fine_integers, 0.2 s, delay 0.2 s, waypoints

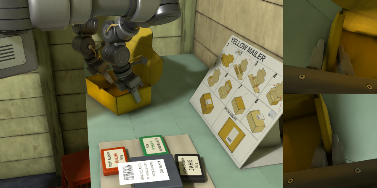R 508 -86 45, 39 -1 -92, -2 -100 0, 9. L 532 145 37, 50 -1 -87, -1 -100 0, 22. Base. Camera -113 -911 571, 55 71 -44, 78 -62 -1
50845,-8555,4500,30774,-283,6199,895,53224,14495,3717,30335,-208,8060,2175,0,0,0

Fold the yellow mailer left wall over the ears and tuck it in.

50823,-8695,4116,30785,-201,6181,48,53368,14500,2921,30367,-271,7961,0,-5,0,-5
